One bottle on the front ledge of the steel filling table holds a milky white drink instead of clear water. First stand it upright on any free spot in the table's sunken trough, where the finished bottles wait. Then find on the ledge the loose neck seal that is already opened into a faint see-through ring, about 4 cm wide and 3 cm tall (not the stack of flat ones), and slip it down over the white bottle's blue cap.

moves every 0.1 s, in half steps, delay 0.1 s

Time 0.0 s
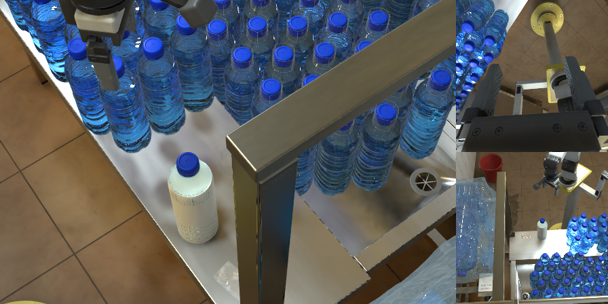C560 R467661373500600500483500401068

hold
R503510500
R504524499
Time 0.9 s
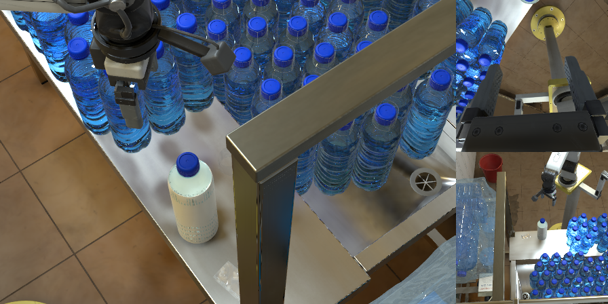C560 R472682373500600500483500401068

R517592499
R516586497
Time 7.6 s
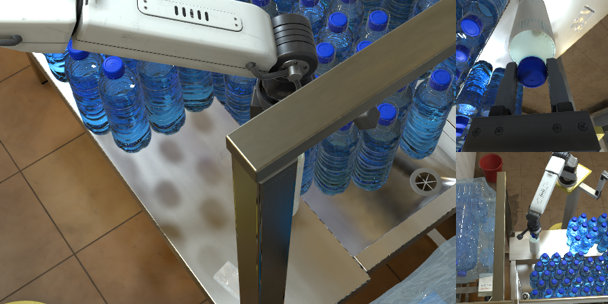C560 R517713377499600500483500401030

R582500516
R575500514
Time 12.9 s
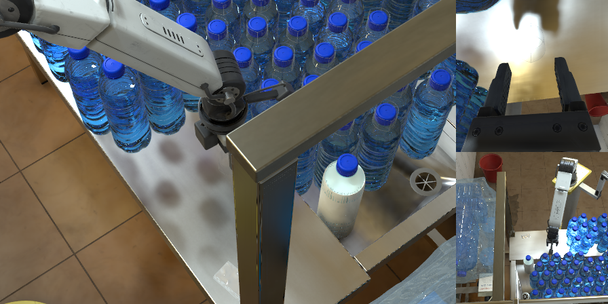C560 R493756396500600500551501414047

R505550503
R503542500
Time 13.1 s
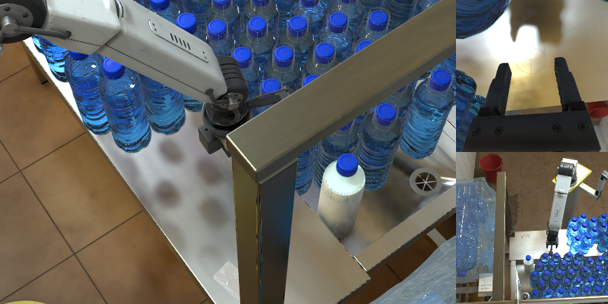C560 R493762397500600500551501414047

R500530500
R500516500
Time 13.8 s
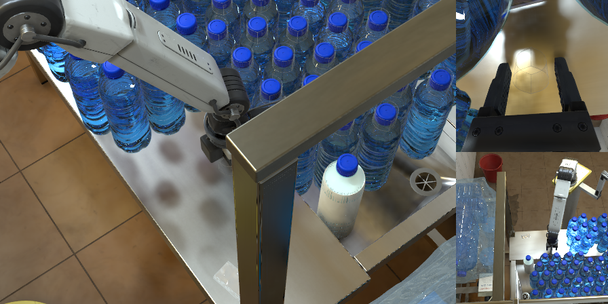C560 R494766397500600500551501414044

R500500500500500500497
hold
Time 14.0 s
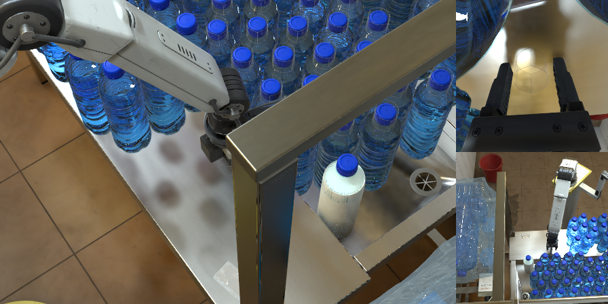C560 R494766397500600500551501414041

R500500500500500500497
hold
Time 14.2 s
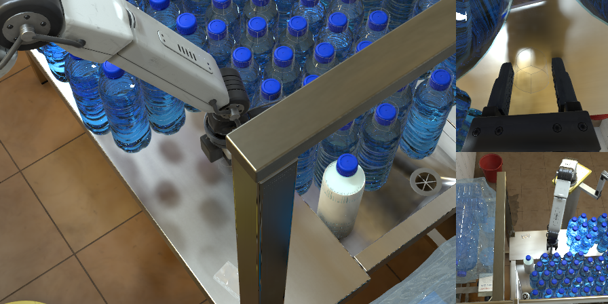C560 R494766397500600500551501414038

R500500500500500500497
hold
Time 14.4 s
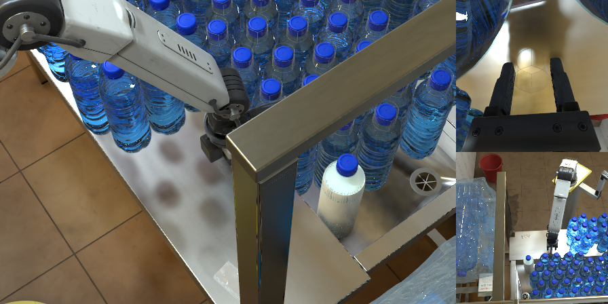C560 R494766397500600500551501414036

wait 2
R500490500
R502472499
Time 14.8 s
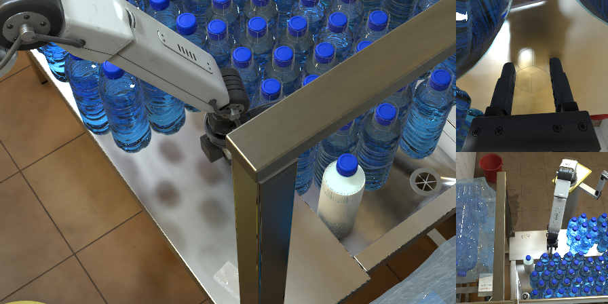C560 R494766397500600500551501414037

R512446496
R524424491
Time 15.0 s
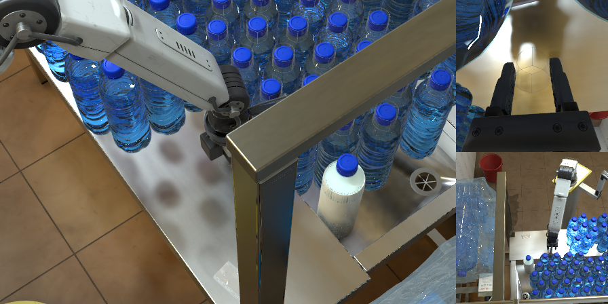C560 R494762397500600500551501414037

R537408485
R546402483
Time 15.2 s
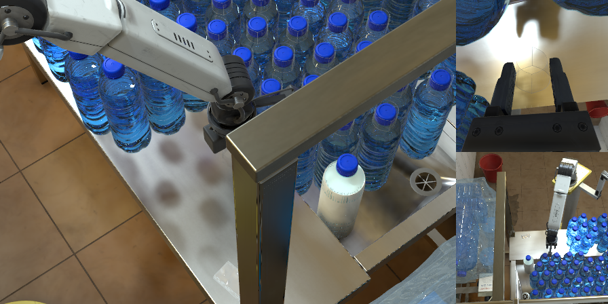C560 R496755396500600500551501414037

R556406478
R567414474
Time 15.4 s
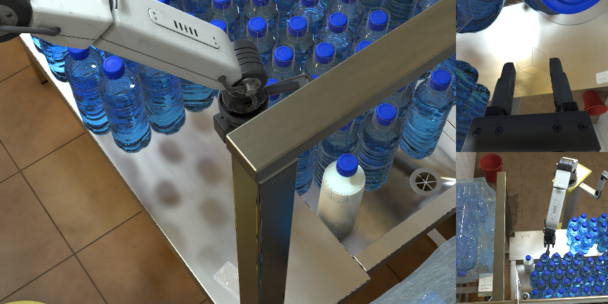C560 R501745394500600501551501414037

R580430469
R592452464
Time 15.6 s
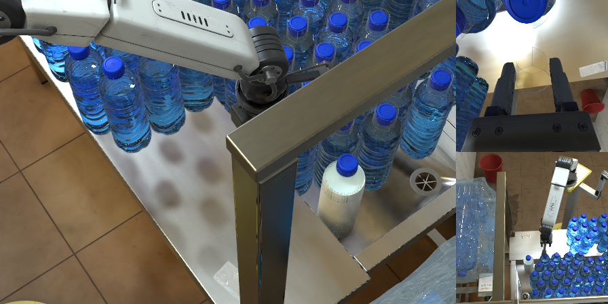C560 R510733391500600501551501414037

R593476463
R589492467
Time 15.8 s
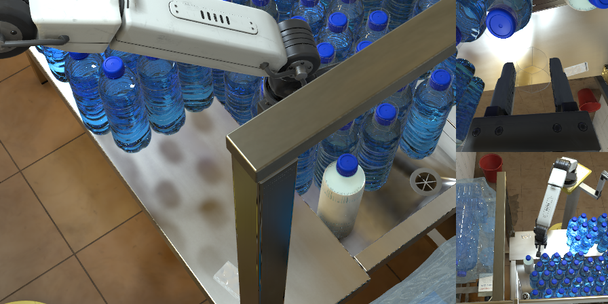C560 R520729387500600501551501414037

R579502470
R561512477
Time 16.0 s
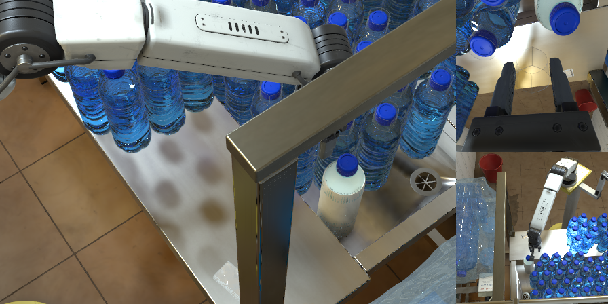C560 R529729383499600501551501414037

R540516486499500498500
R521512494
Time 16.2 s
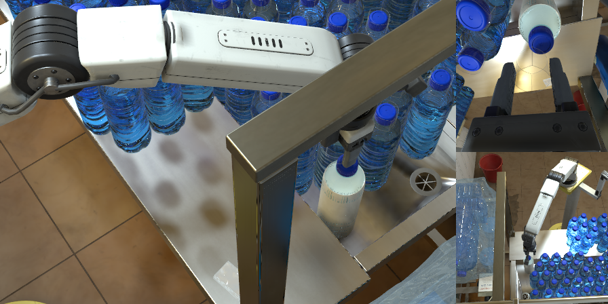C560 R534730381499600500551501414037

hold
hold
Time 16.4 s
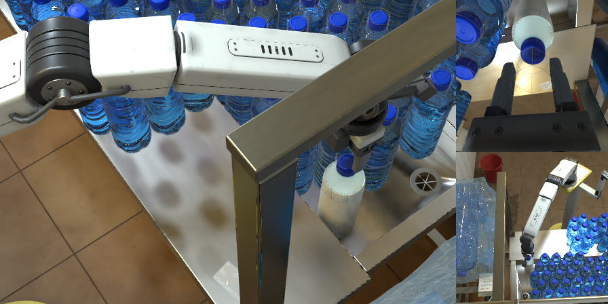C560 R536731380500600500551500414037

R500500500
R502506499
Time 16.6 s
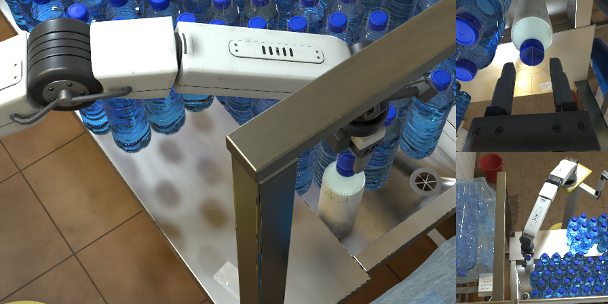C560 R536731380500600500551500414037

R502512499
R502518499
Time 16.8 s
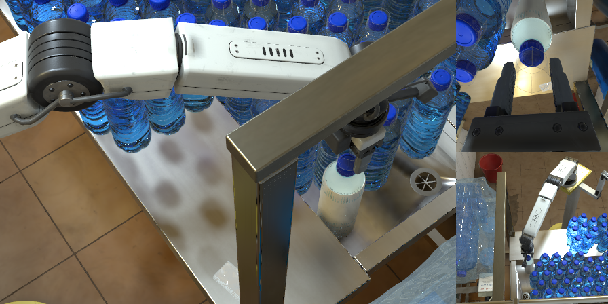C560 R536732380500600500551500414037

R500524500
R500528500
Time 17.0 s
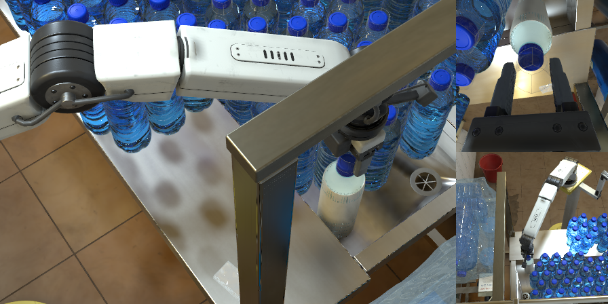C560 R536735380500600500551500414037

R500526500
R500522500
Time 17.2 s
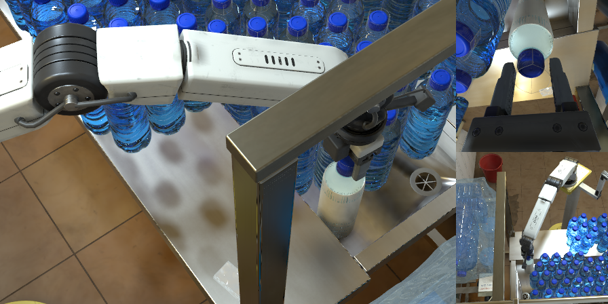C560 R536738380500600500551500414036

R500520500
hold
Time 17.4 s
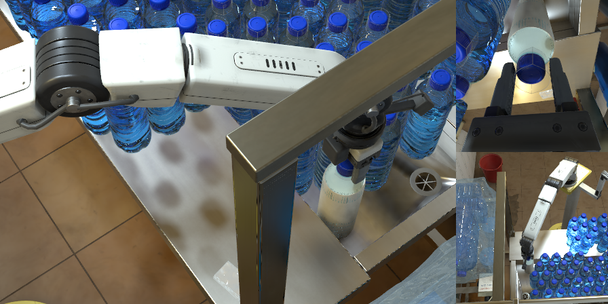C560 R536740380500600500551500414036

hold
R500502500
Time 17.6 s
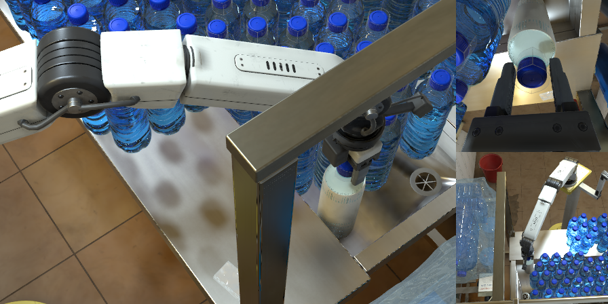C560 R536740380500600500551500414036

hold
hold
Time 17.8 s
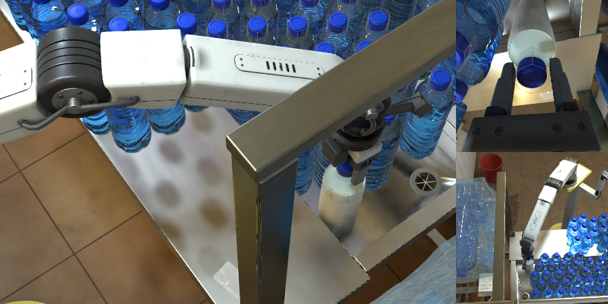C560 R536740380500600500551500414036

R499502498500500500520
hold
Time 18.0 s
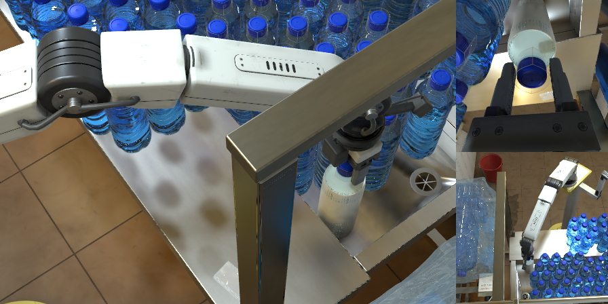C560 R536740380500600500551500414036

R500500500
hold
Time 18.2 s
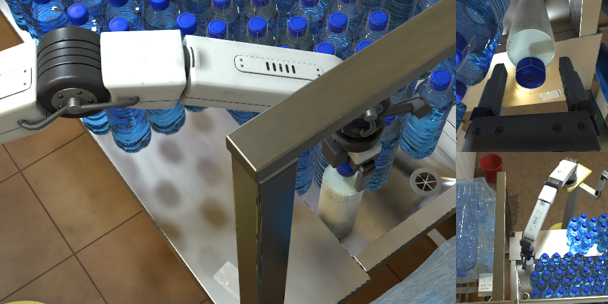C560 R536740380500600500551500414056

R500492500
R500478500
